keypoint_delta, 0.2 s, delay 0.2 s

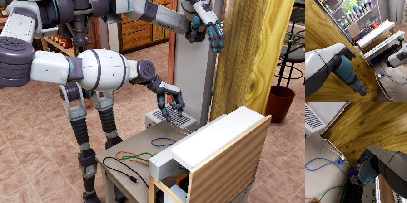R 94 651 929, 25 91 -33, 80 0 60, 23, tips 22 28 153, 22 89 155, 9 54 93. L 218 391 1090, 0 100 0, -60 0 80, 119, tips 21 13 152, 30 -130 154, 6 -130 154. Camera 873, 0 53 85, 100 0 0

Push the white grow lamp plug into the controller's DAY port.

R557552576503500503496499496t500500500i500500500m500500500 L500501500500499500500500500
